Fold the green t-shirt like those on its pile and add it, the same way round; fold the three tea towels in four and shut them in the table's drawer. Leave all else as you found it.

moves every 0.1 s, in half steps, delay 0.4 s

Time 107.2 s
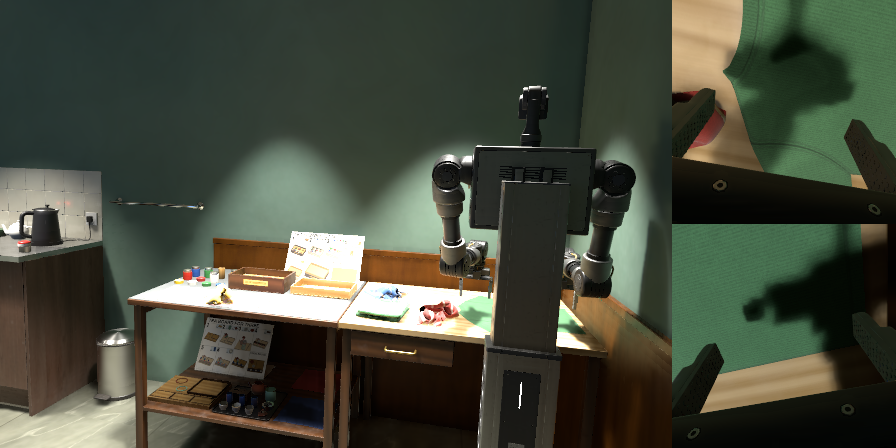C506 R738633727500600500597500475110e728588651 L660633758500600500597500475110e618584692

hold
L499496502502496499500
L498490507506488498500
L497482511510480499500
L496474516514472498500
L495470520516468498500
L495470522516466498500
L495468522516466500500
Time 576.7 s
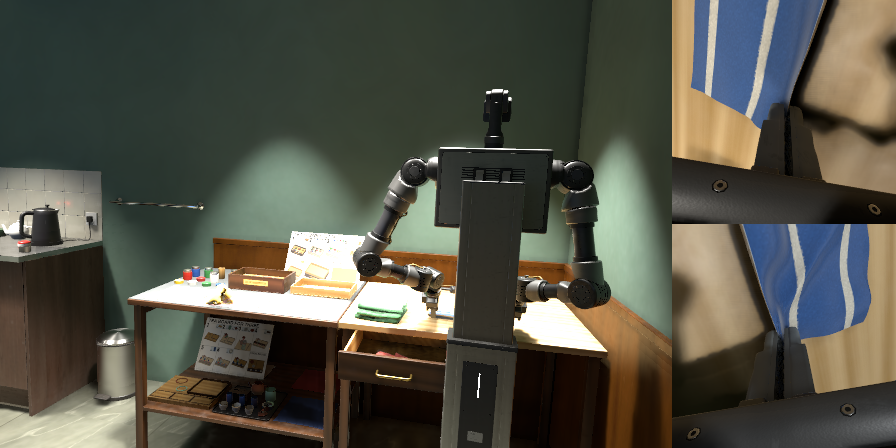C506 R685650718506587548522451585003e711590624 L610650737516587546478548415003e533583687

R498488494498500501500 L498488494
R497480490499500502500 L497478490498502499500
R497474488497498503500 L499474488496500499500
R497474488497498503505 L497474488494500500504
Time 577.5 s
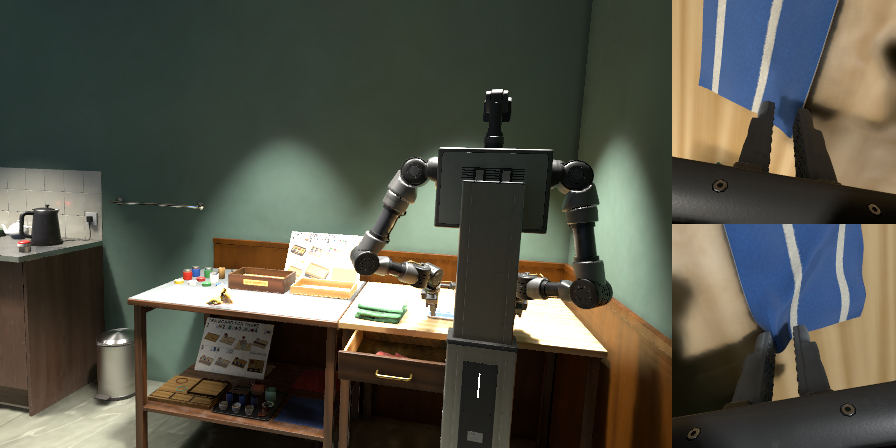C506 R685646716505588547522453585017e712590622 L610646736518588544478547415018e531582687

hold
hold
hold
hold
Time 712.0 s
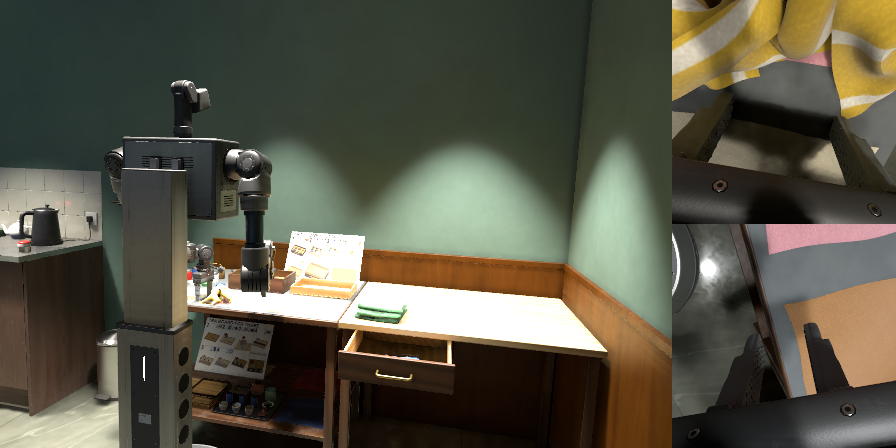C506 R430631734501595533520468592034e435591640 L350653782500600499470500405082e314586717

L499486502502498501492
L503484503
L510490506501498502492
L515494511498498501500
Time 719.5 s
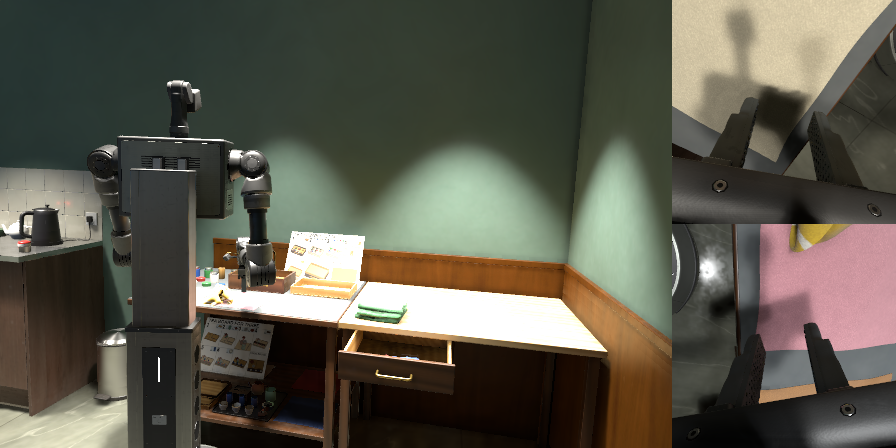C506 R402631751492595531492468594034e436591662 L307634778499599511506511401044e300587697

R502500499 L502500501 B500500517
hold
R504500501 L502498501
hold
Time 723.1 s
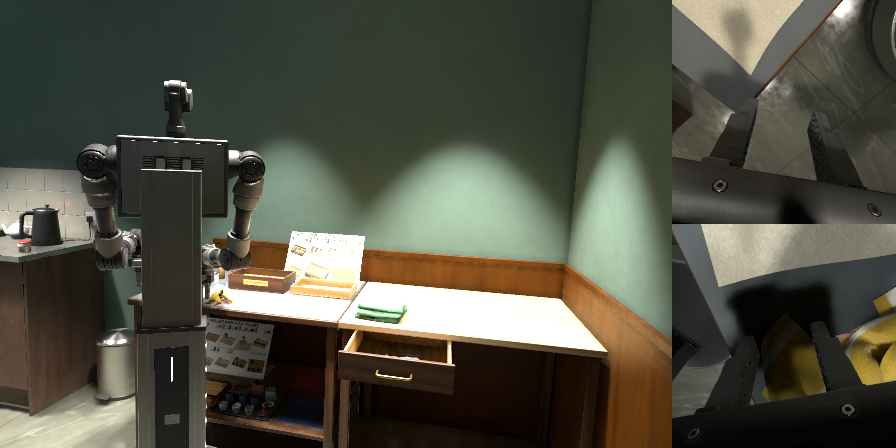C506 R355652767502600500525500597045e403588708 L283634764496599511526512404044e292587684

R500502500
R500504500
R500506500
R500504500
R500504500
R500504500500500500495
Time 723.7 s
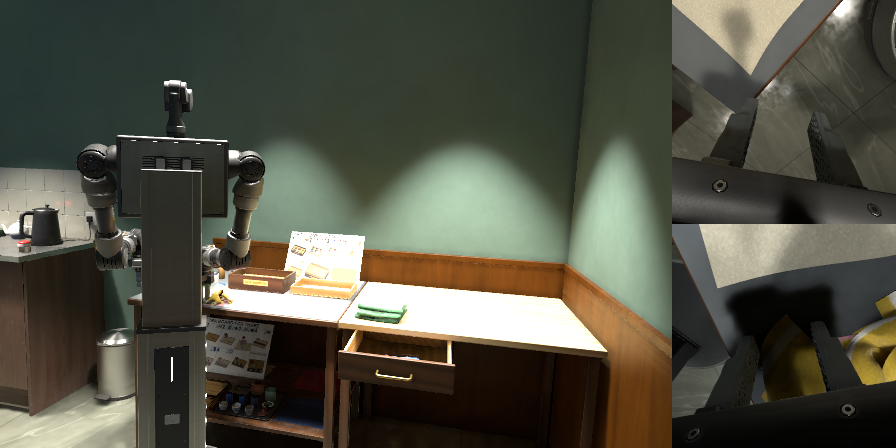C506 R355652767502600500525500597045e403588708 L283634764496599511526512404044e292587684

R500506500
hold
hold
R499506498498500501494
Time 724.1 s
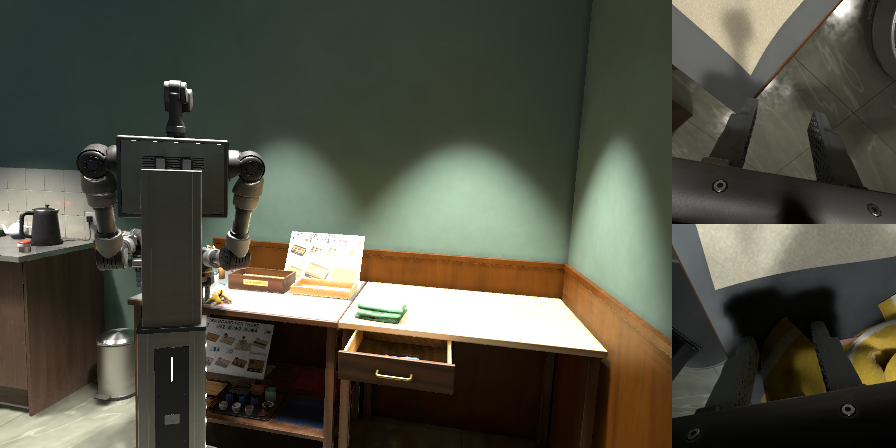C506 R355653767502600500525500597045e402588708 L283634764496599511526512404044e292587684

hold
hold
R499504496
R499504496499498502493
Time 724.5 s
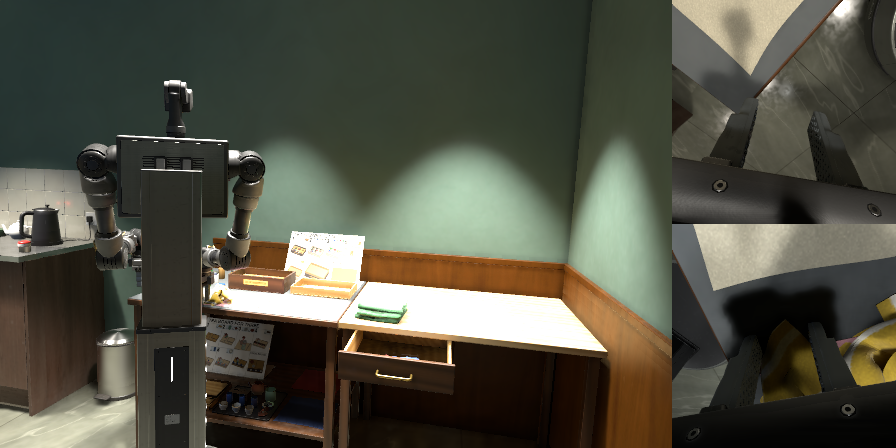C506 R355653768502600500525499597035e402588708 L284634764496599511526512404044e292587684

hold
R501504496498500501500
hold
R499506496498500501494
hold
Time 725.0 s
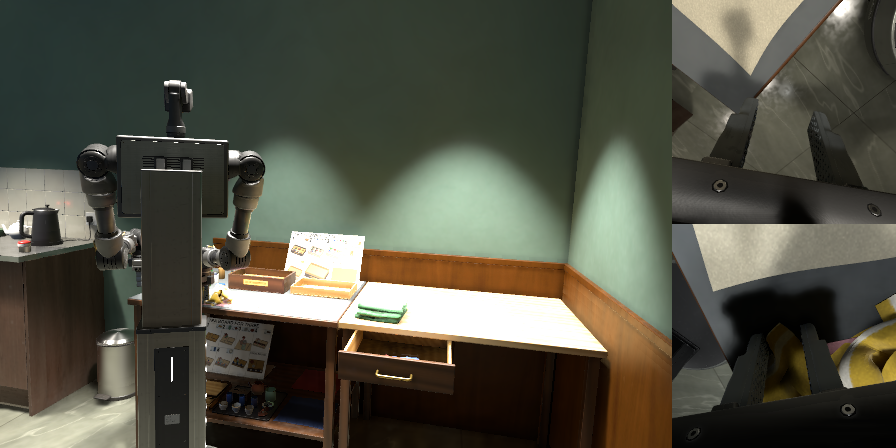C506 R355653768502600500525499597029e402588708 L283634764496599511526512404044e292587684

hold
hold
R501504496498500501494
hold
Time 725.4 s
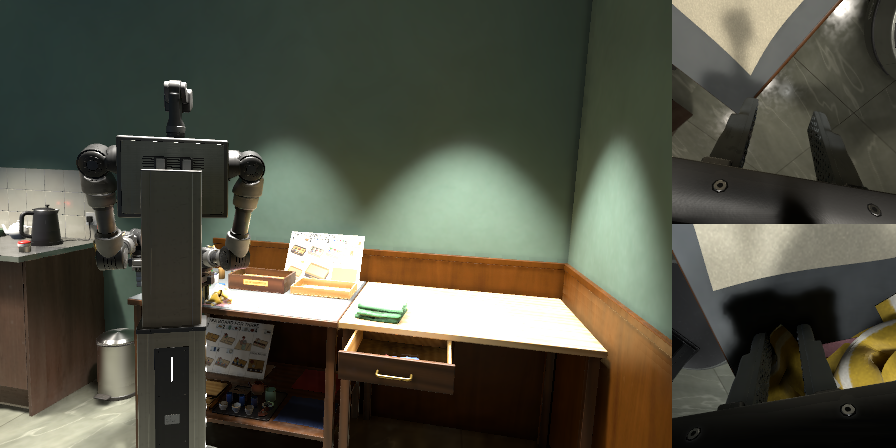C506 R355653768502600500525500597023e402588708 L283634764496599511526512404044e292587684

hold
R501506496
R501506496500500500493
hold
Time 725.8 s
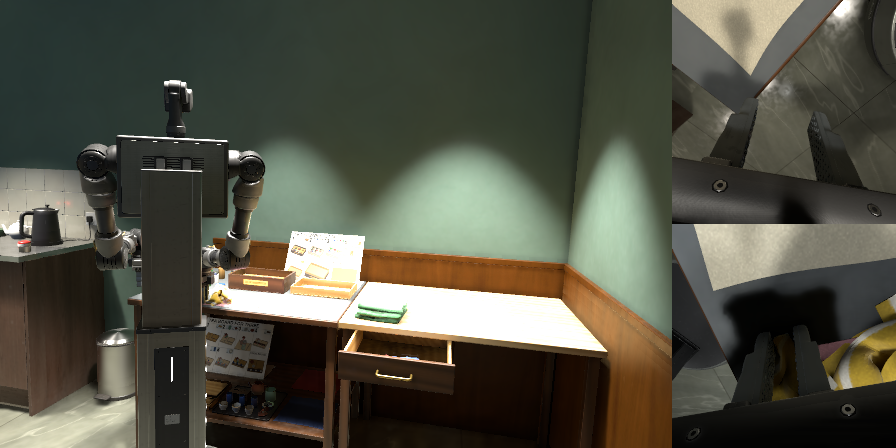C506 R355653768501600500525500597018e402588708 L283634764496599511526512404044e292587684

hold
hold
R501504496498500501496
hold
R499506496
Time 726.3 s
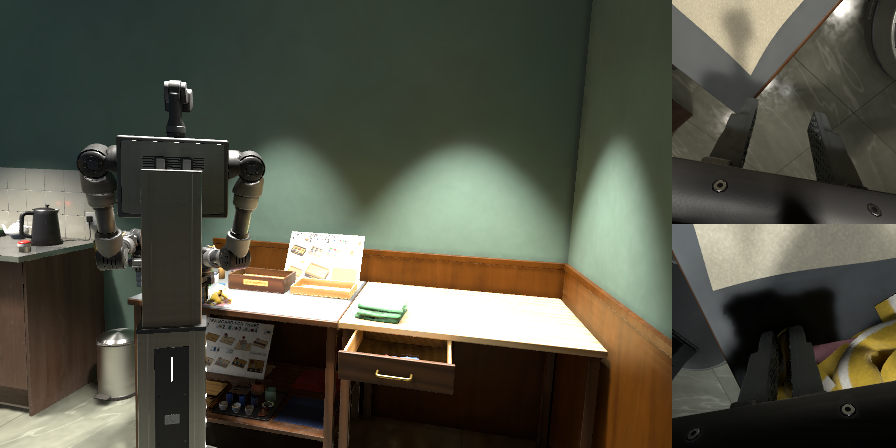C506 R355653768501600501524499597011e403588708 L283634764496599511526512404044e292587684

hold
R499506496498500499497
hold
R499504496
hold
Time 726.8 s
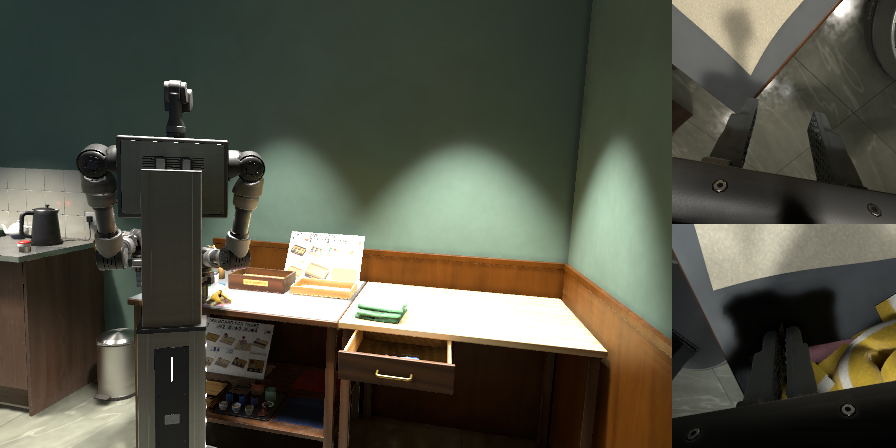C506 R355653768501600500524499597006e402588708 L283634764496599511526512404044e292587684

hold
R501506496501500502504
hold
hold
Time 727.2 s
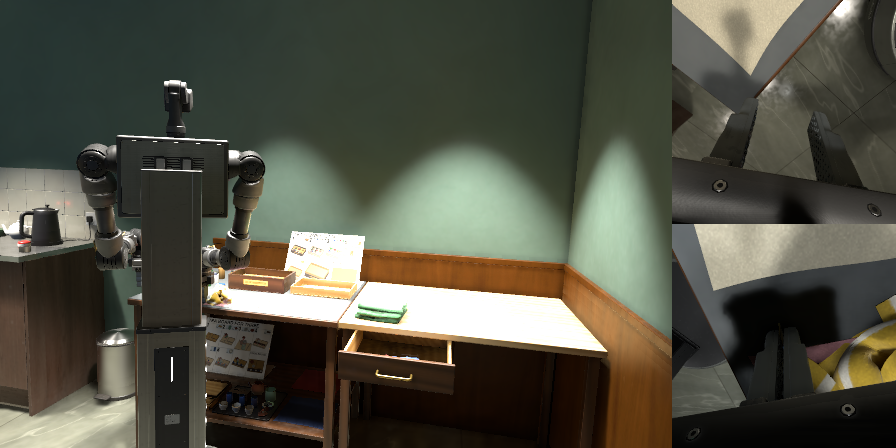C506 R355653768502600500524500597003e402588708 L283634764496599511526512404044e292587684

hold
R499504496
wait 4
R499496496
R498486492500502500500
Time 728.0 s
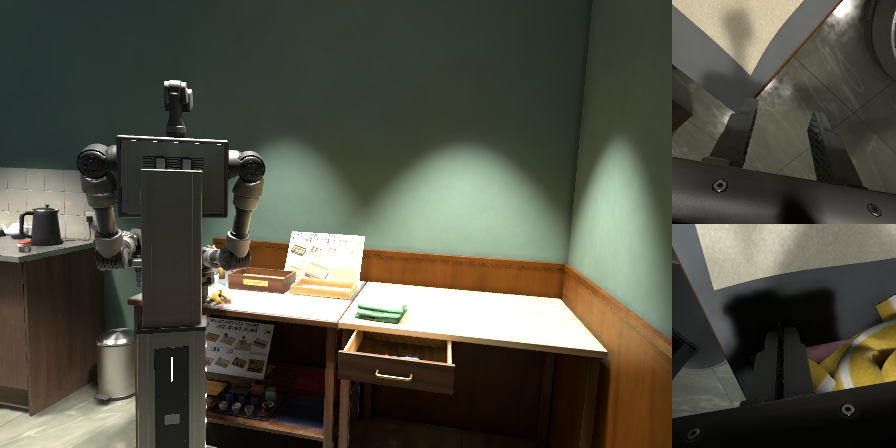C506 R355653767501600500524499597003e403588707 L283634764496599511526512404044e292587684

R498472492504502499500
R499466490
R496464486506498500500
R492468484508498500500
R491470480511496501500
R488470478511496501500
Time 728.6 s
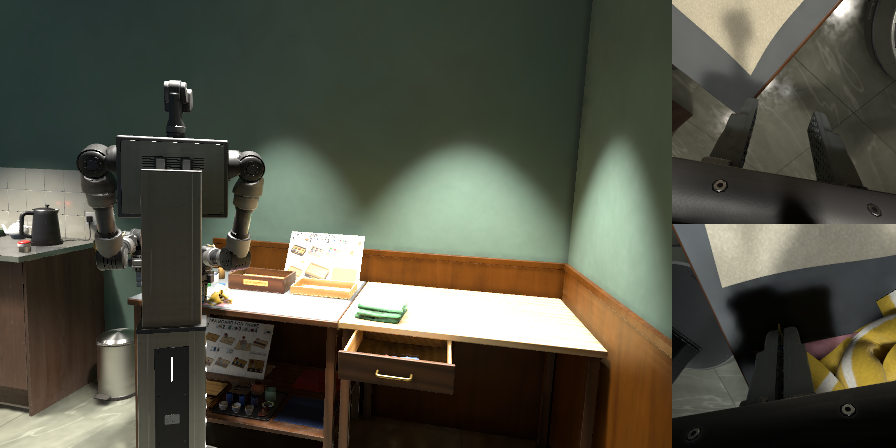C506 R355651767501600500525499597003e404589707 L283634764496599511526511404044e292587684

R488470476511494501500
R488470476511494501500
R488470476509494502500
R488472476509496502500
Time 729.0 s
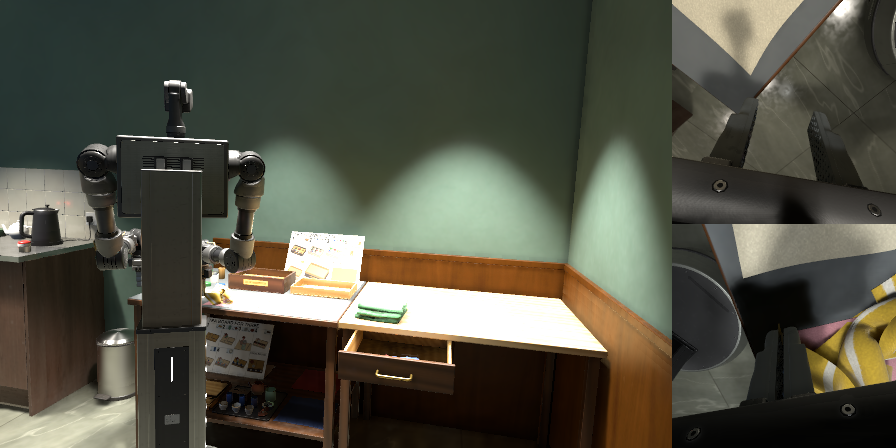C506 R354644764502600506524494597003e409589706 L283634764496599511526512404044e292587684

R491478482509496502500
R495486487
R497492495
hold
